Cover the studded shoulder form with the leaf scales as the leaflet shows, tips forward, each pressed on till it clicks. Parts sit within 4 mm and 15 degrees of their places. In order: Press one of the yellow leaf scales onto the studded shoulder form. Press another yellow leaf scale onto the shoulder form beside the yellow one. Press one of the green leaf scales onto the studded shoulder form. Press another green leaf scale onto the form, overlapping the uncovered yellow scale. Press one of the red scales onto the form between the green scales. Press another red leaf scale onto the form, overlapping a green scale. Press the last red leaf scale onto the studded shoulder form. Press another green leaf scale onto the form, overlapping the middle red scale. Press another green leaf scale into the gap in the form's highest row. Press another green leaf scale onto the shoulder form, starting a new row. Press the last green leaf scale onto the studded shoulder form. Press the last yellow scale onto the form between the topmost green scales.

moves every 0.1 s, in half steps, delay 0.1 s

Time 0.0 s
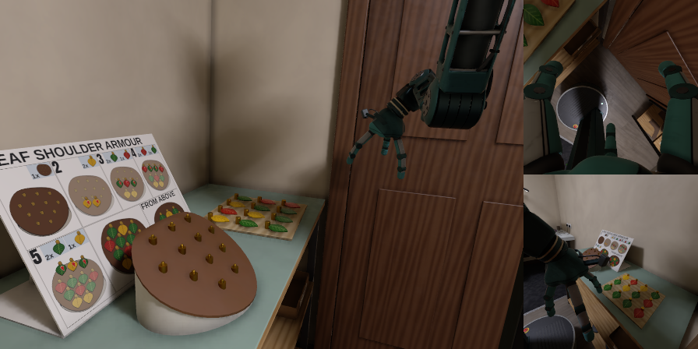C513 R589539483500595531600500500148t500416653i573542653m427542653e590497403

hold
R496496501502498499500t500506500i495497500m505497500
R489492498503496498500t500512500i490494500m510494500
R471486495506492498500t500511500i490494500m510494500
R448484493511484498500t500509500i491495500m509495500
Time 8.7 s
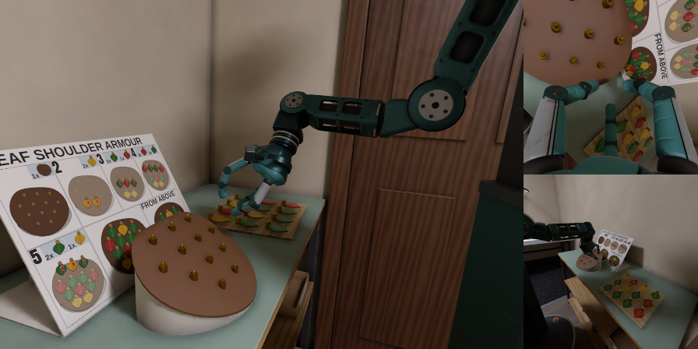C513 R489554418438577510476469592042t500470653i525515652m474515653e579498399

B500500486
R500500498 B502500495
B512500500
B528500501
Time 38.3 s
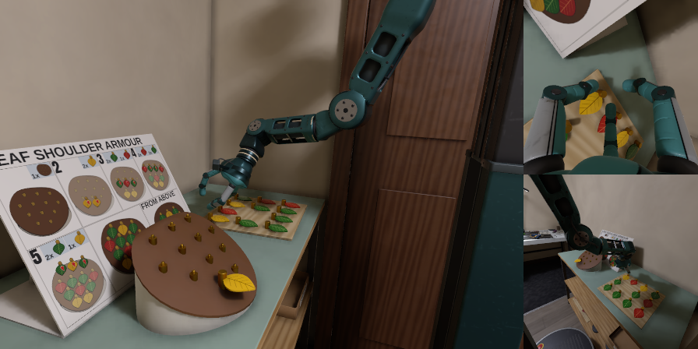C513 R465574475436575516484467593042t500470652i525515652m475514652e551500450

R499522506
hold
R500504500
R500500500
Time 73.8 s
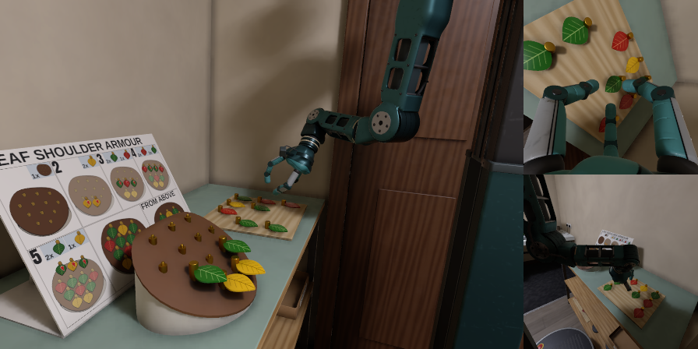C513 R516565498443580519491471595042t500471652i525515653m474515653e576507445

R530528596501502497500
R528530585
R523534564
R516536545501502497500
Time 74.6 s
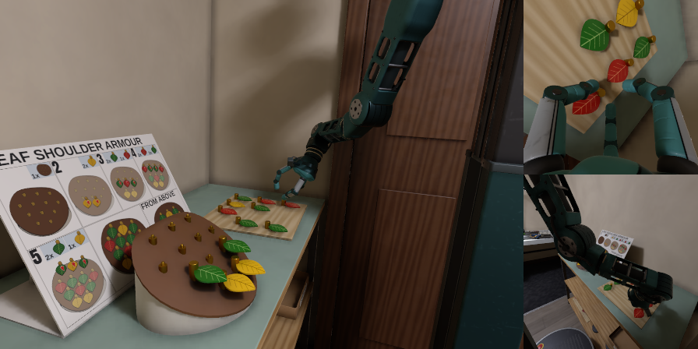C513 R523576519445581520491471595042t500471652i525515653m474515653e572501465

hold
hold
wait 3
R500506500t500504501i495497500m505497500
R500514500
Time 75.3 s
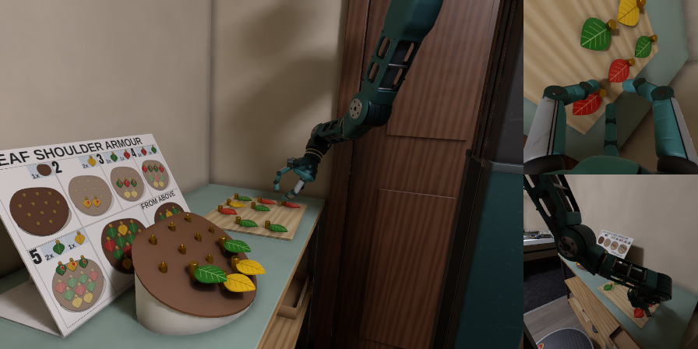C513 R523577519445581520491471595042t500471652i525515653m474515653e572501465

R500520500t500505500m505497500
R500524500t500506500i495497500m505497500
R500520500t500506500i495497500m505497500
R500514500t500506500i495497500m505497500
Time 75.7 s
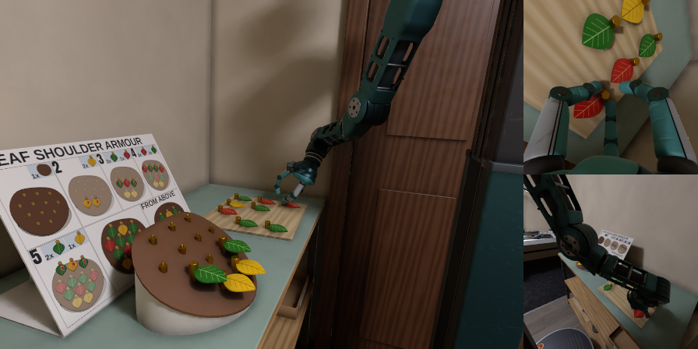C513 R523581519445581520491471595026t500479653i518510653m482511653e571500468

Rt500506500i495497500m506497500
Rt500506500i495497500m506497500
Rt500506500i495497500m506497500
Rt500500499i495497500m501499499
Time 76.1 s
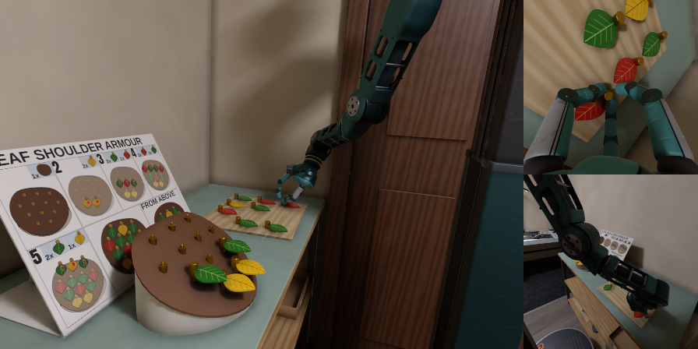C513 R523582519445581520491471595015t500484654i513508653m485508654e571499468

Ri495497500
Ri495497500
Ri495497500
Rt500504498i496497497m506496497
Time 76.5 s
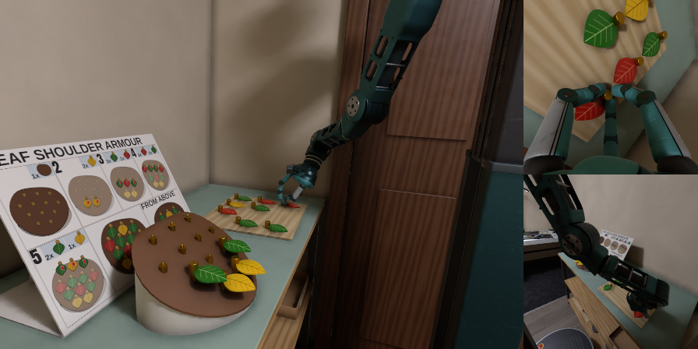C513 R523582519445581520491471595013t500483653i508505653m485509653e571499468

Rt500510496i489494493m514492493
Rt500513494i486492490m517490491
Rm515491491
Ri488493491
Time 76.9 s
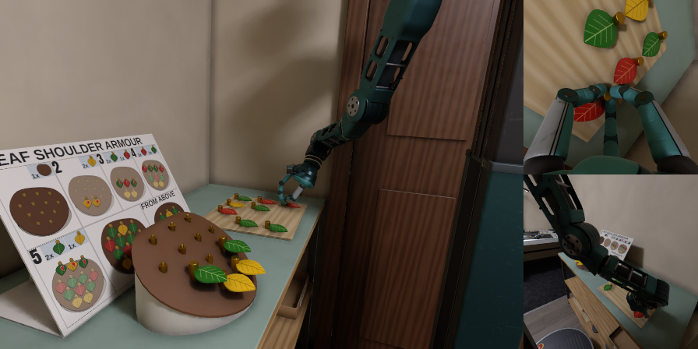C513 R523582519445581520491471595008t500484652i506503652m487507653e571499468

Ri488493492
Rm515491491
R500498500
R500490500
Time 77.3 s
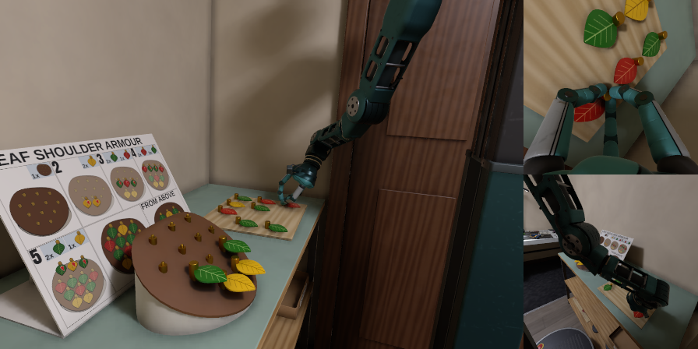C513 R523582519445581520491471595008t500484652i506503652m487507652e571499468

R499480498
R495464486
R491454470i489493493m514490492
R483452444501498502500t500513494i488493492m515490491
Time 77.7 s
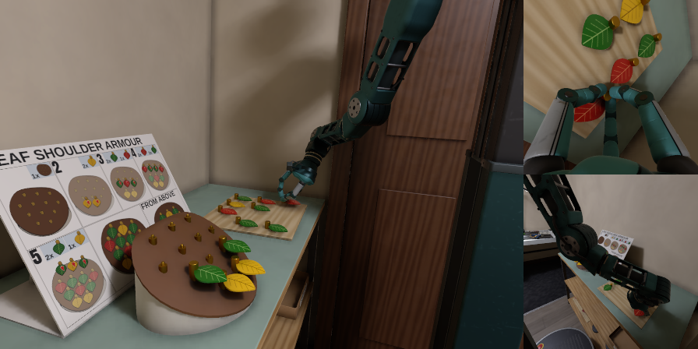C513 R522575516445581520491471595008t500484652i506503652m487507653e572502462

R474454421t500514493i486492490m517488489
R467460404t500516492i484490489m519487488
R465466397499500503500i484490488m520487487
R466472395i484490488m520486486
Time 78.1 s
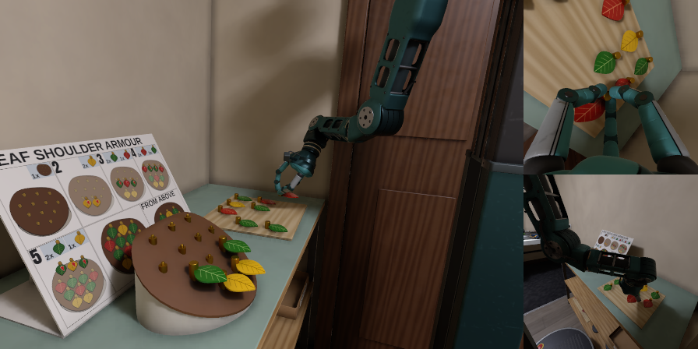C513 R516567498444581520491470595008t500484652i505503651m487507652e576507445

R467476396499500503500m520486487
R466478395m520486487
R466480395501498504500i485490489m520486487
R466480395i485490489m519486487
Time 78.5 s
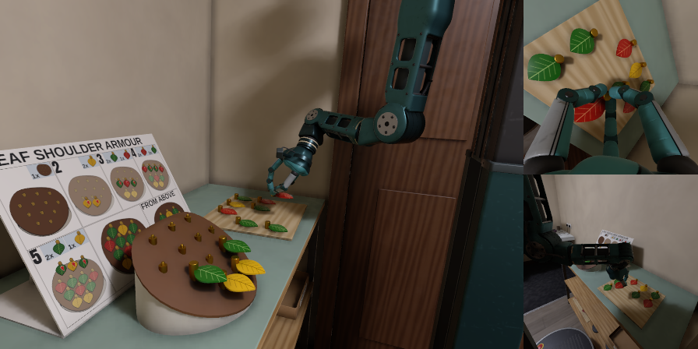C513 R509562477443580521491470595007t500484652i505503651m487507652e583509431

R466482395t500517491i485490489m519486487
R466482395499500503500i485490489m519486487
R466484395i485490489m519486487
R466486395i485490489m519485486
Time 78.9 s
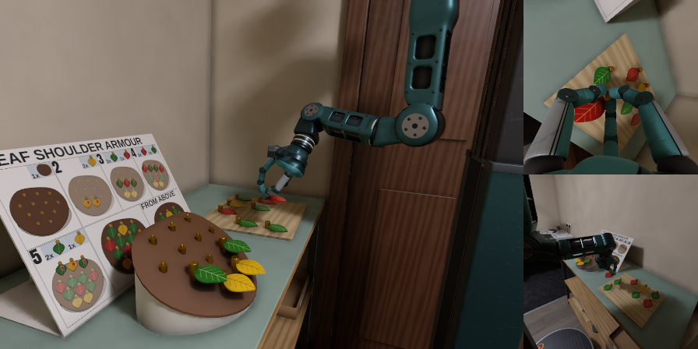C513 R503559458442579521492469595007t500485652i505503651m487507652e591508427

R463486394499498503500i485490489m519485486
R465488393i485490489m519485486
R463488394499500503500i485490489m519485486
R464488396499500503500i485490489m519485486
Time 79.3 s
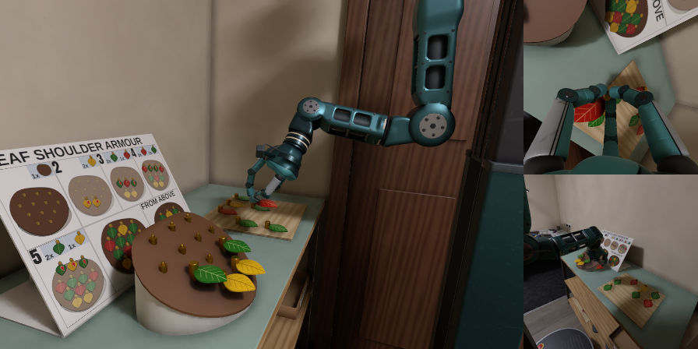C513 R496556436442578521492469595007t500485652i505503651m487507652e593508430

R463490394499498503500i485490489m519485486
R465492393499498503500i485490489m519485486
R465492393i485490489m519485486
R465496393499500503500i485490489m519485486
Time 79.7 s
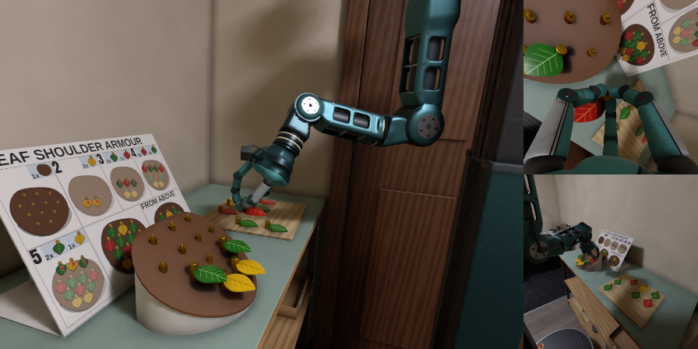C513 R488554411440577522493468594007t500485652i505503651m487507652e585509432

R464498396t499517491i485490489m519485486
R469502402t499517491i486490489m519484486
R472508415498498501500t499517491i486490490m518484487
R478516433t499517491i486490490m518484487
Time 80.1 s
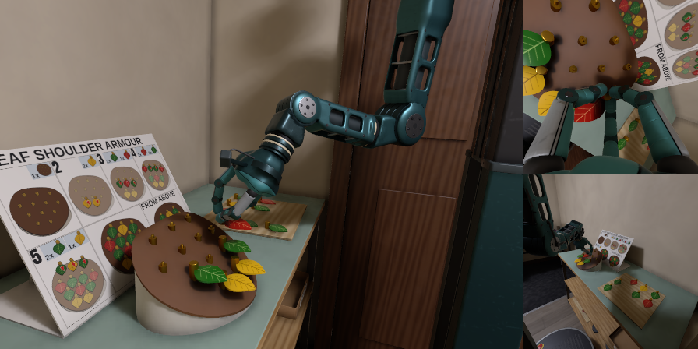C513 R482554393439576522493468594007t500485652i505503651m487507652e573508426

R487522453t499515492i488491491m517485488
R493524476t499517491i486490490m518484487
R499520491t499513494i492494495m513487491
R499512498t499513494i492494495m513487491
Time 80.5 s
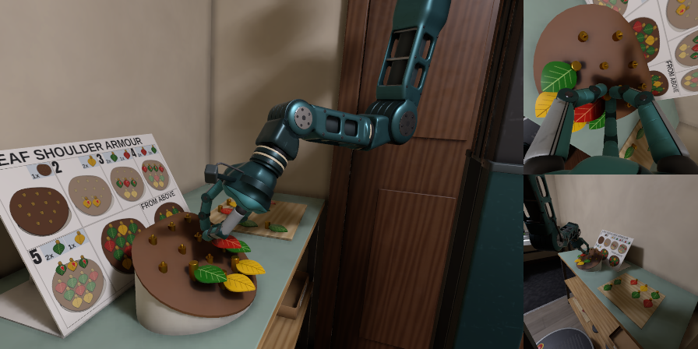C513 R479558385439576521493468594008t500485652i505503651m487507652e569507423

Ri492494495m513487491
R500500500501500502500t499513493i492494494m513487491
Rt499513493i492494494m513487491
Rt499513493i492494494m513487491
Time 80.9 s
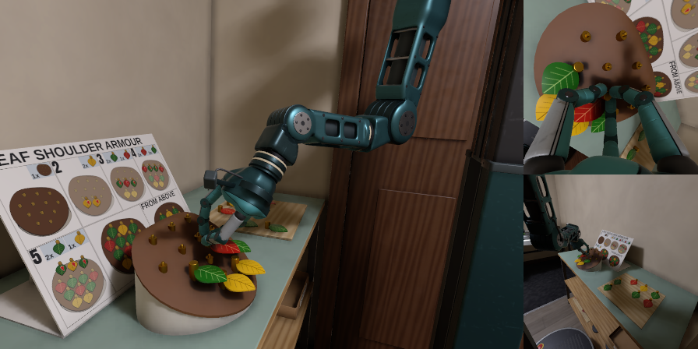C513 R479559385438576522493468594008t500484652i506503652m487507652e569507423

Ri492494495m513487491
Ri492494495m513487491
Ri492494495m513487491
R498502501499500498500i492494495m513487491
R498510501498502494500i492494495m513487491
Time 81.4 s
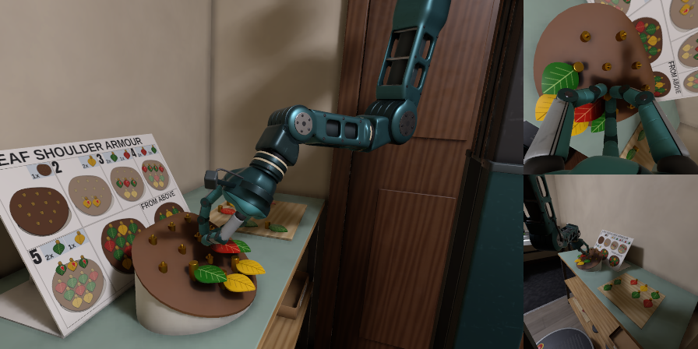C513 R479559385439576521493468594008t500484652i506504652m487507652e569507423

R498518501499502491500t499513493i492494495m513487491
R500522500500502493500i492494495m513487491
R500520500t499514493i492494495m513487491
R500516500499500498500t499514493i493494495m513487490
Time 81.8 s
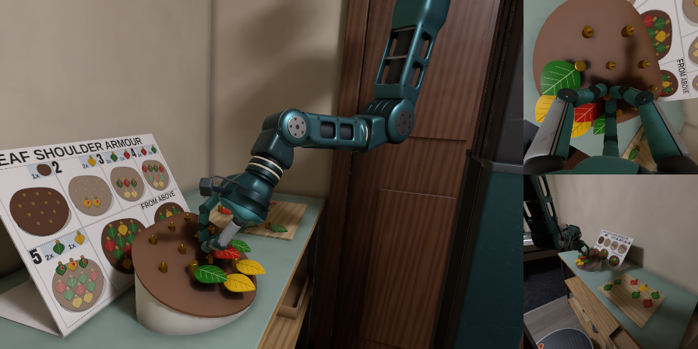C513 R479563385443579522493468595008t500485652i506504652m487507652e567507422

R500514500t499514493i493494495m513487490
R501518502t499514493i493494495m513486490
R501522502t499514493i493494495m513486491
R504532502t499515493i490492494m515485490
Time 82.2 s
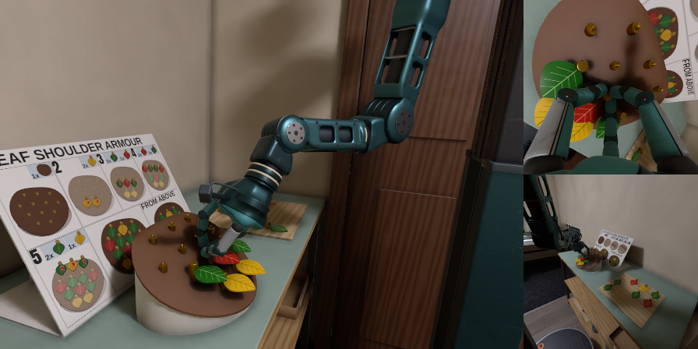C513 R478565385442579521493469595008t500485652i507504651m487507652e567507422

R505538504t499515492i488491492m516484488
R505538504i481489487m521488488
R505534504
R502524503t500515493
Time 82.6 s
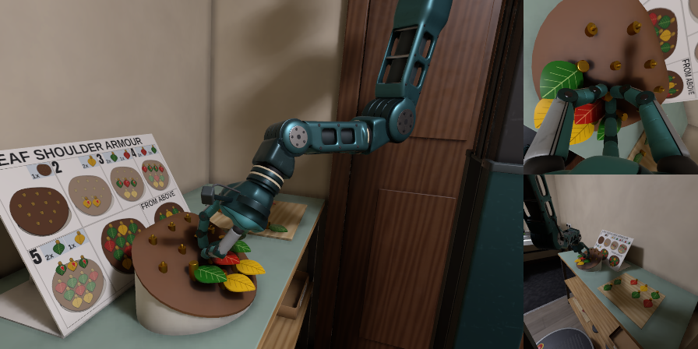C513 R479566385440578521493470595008t500485651i507504651m487507652e567507422

R501512502
R501502502
R501496502
R501496502
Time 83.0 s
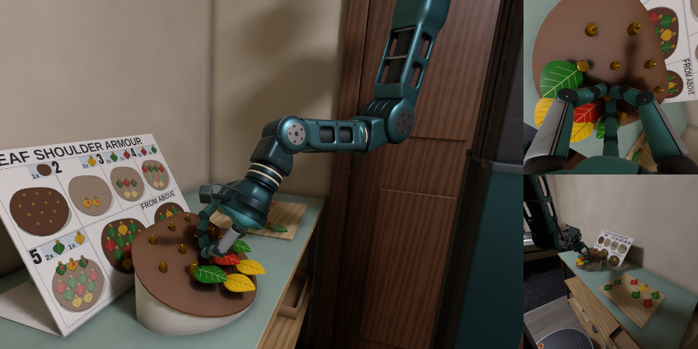C513 R478565385443579521492469595007t500484652i505503651m487507653e567507422

hold
Rt500512495i489494493m515491491
Rt500513494m516490490
Rt500511495i491494494m513492492
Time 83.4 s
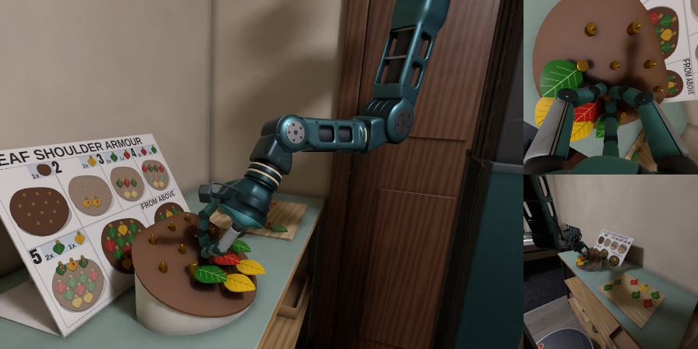C513 R479565385443579521493469595011t500483653i506504651m486508653e567507422

Rt500504498i497498498m505497498
R500500500t500499500i500500499m499500500
Rt500499500i501501500
R500498500t500498500i501501500m499501500
R501488502t500498500i502501500m498501500
R499478503t500495499i506504500m495503499
R499466513t500490500i515509501m491505500
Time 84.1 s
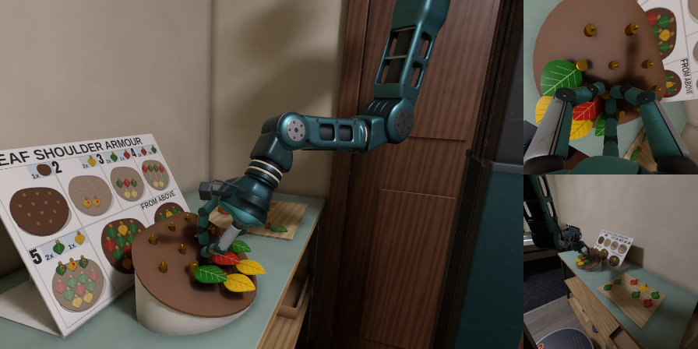C513 R479562385443579521492469595019t500478652i510506651m483510653e567507423

R498460528t500489500i516509501m490506500
R494462555t500494500i513507501m493504500
R493470581
R491478599501500502500
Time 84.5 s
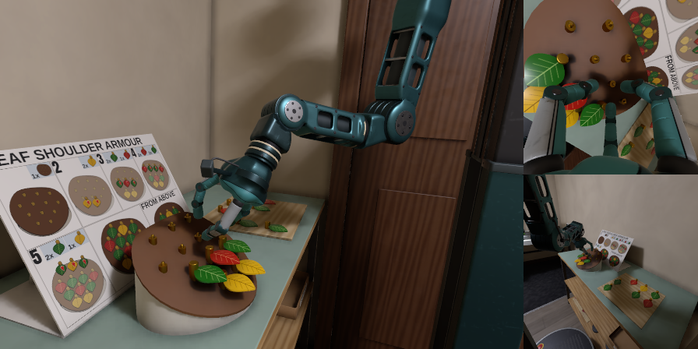C513 R478555395443579521492469595041t500470652i524514652m475515653e570507426

R490486609
R490492612
R492496611
R490498612
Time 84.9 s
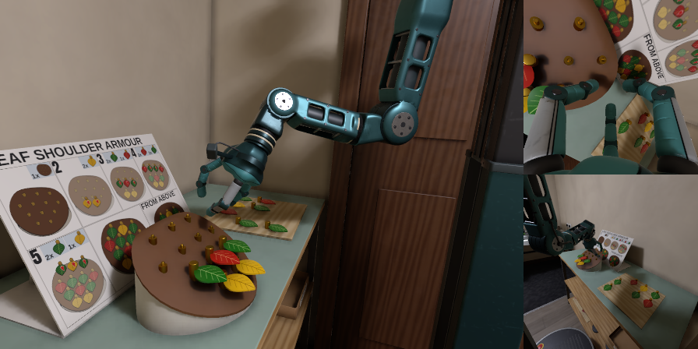C513 R476553418442579521492469595042t500470652i525515652m474515653e573508430

R491500613
R489502614501500502500
R490504612
R490504612
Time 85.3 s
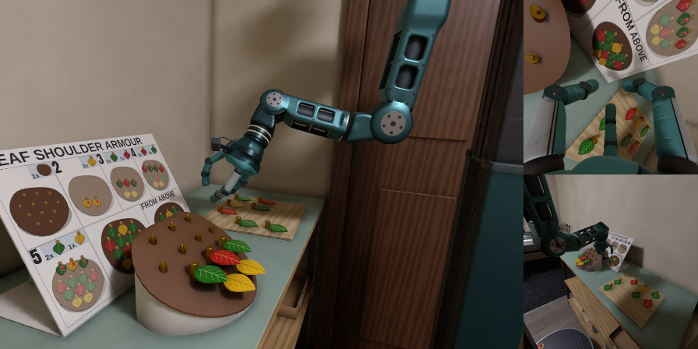C513 R474553444441578521492469595042t500470652i525515652m474515653e571508434

R490506612
R490506612
R491508613
R490510612
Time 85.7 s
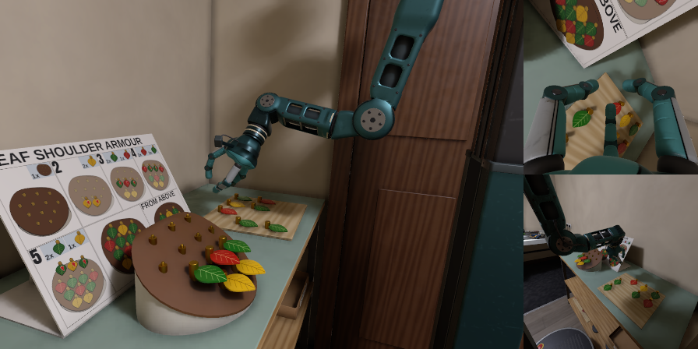C513 R472555464441578521492469595042t500470652i525515652m474515653e564506440

R490510612500500500500
R491512606
R491514596
R493518578
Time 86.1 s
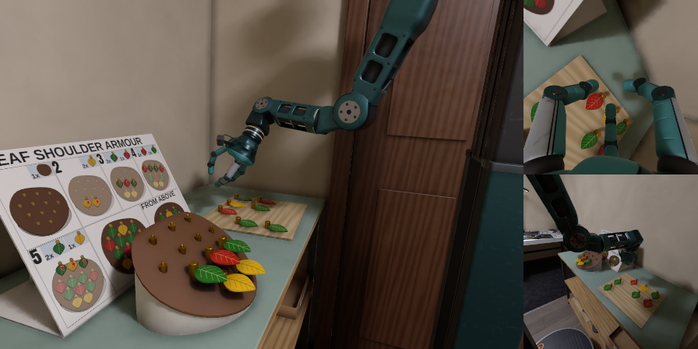C513 R470558488441578520492469595042t500470652i525515652m474515653e556502452

R495518559
R498518536
R500516517
hold
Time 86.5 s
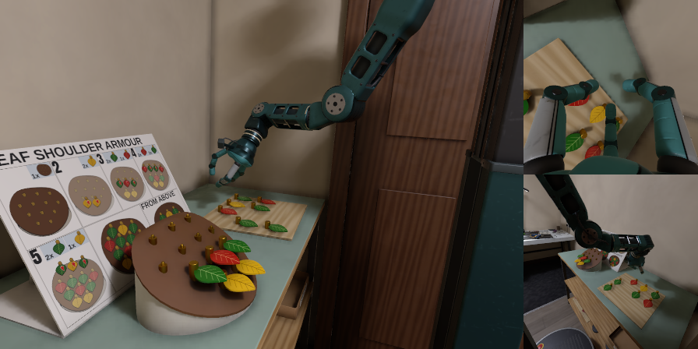C513 R470561494441578520492469595042t500470652i525515652m474515653e552499457

R500504500501500502500
hold
R500500500
R500500500
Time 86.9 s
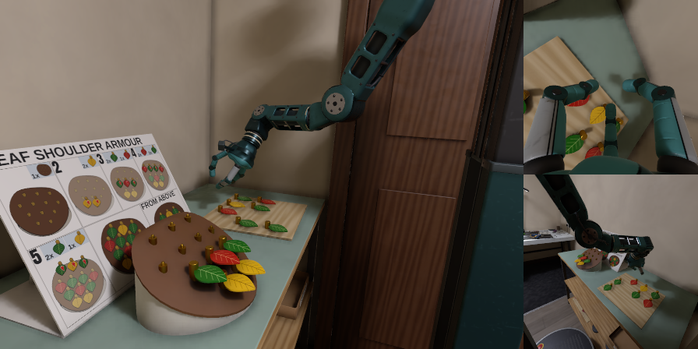C513 R469562495441578521492469595042t500470652i525515652m474515653e552499457

R500510500e500512500
R500526500e500528500
R500542500e500540500
R500552500e498542501
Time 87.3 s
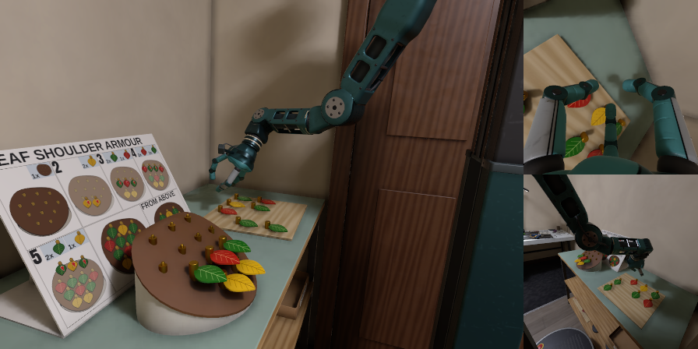C513 R469568495441578521492469595042t500470652i525515652m474515653e552503457

R500552500e498542501
R500546500e498542501
R498532501e502544499
R500516500e502534499
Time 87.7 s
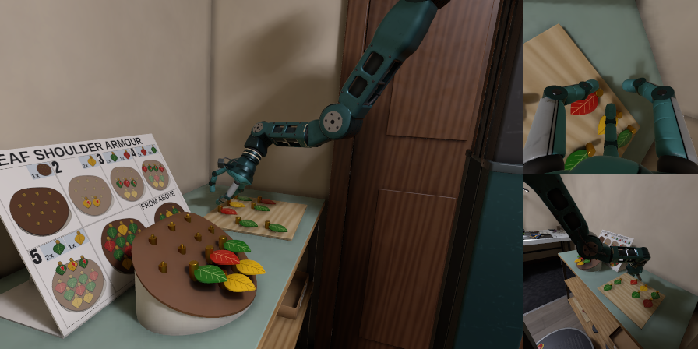C513 R469576495441578521492469595042t500470652i525515652m474515653e552512458

hold
R500500500
hold
hold
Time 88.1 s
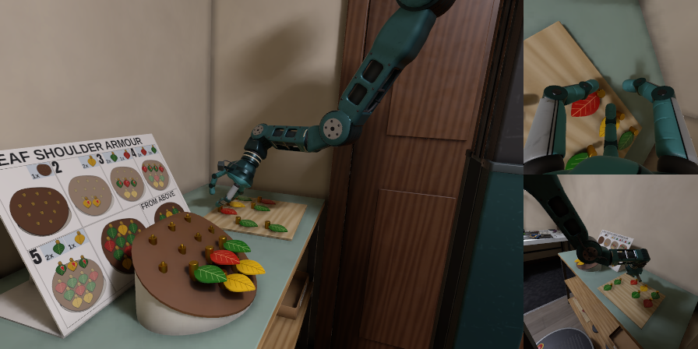C513 R469576495441578521492469595042t500470652i525515652m474515653e552514457

R500508500t500502500i498499500m502499500
R501514497t500505500i496498500m505497500
R501520497
R502524499t500505500i496498500m505497500
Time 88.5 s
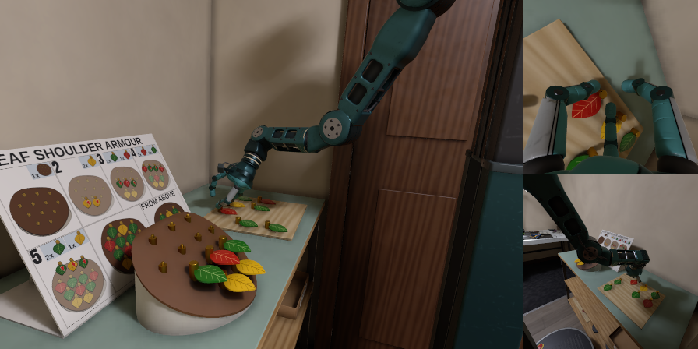C513 R469579494441578521492469595035t500474652i523513652m478513653e552514458

R500520500500502500500t500505500i496498500m505497500
R500514500t500505500i496498500m505497500
Rt500505500i496498500m505497500
Rt500505500i496498500m505497500
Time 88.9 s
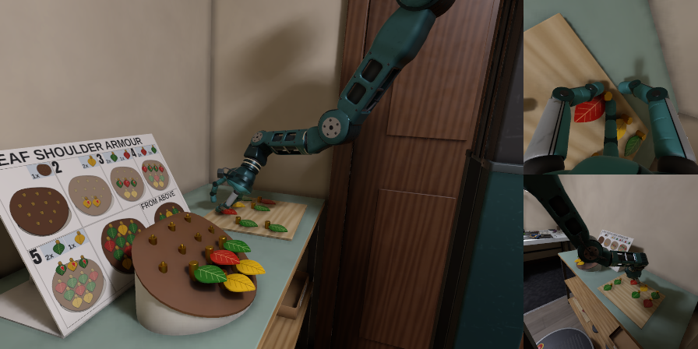C513 R469582494441578521493469595022t500481652i518510652m484509653e551513458

R500500500t500505500i496498500m505497500
Rt500505500i496498500m505497499
Rt500499500i496497500m501500499
Ri496497500
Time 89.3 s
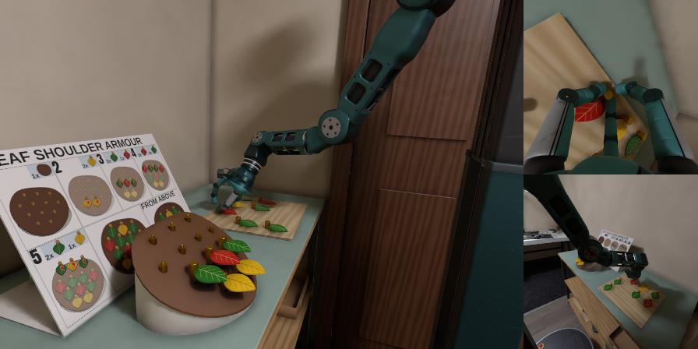C513 R469582494441578521493469595016t500483653i513508653m486508653e551513458

Ri495497500
Ri495497500
Ri495497500
Ri495497500
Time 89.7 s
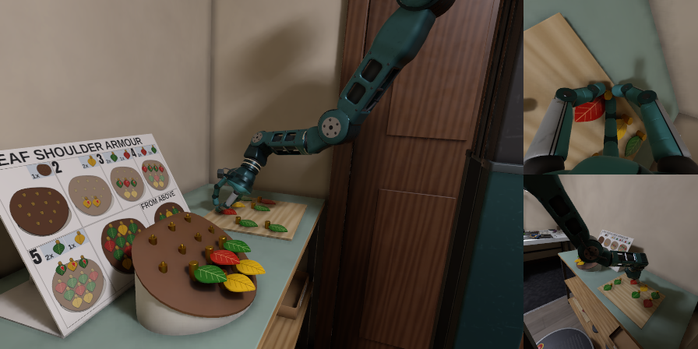C513 R469582494441578521493469595013t500482653i508505653m486508653e551513458

Rt500502499i498499499m502499499
Rt500508497i492496495m509495496
Rt500512495i488493491m514492492
Rt500512495i487493491m515491492
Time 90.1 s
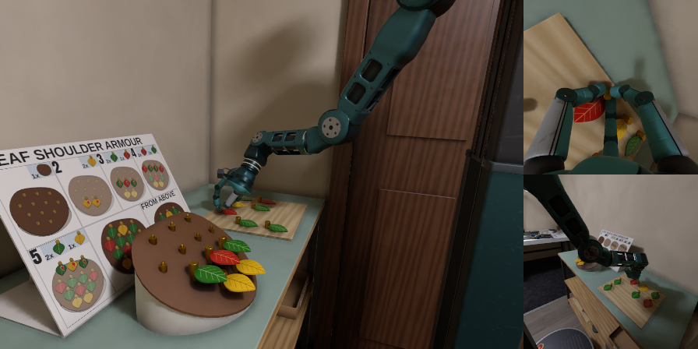C513 R469582494441578521493469595009t500483652i506503652m487507652e551513458

Rm514492492
R500490500
R501478497
R504462485
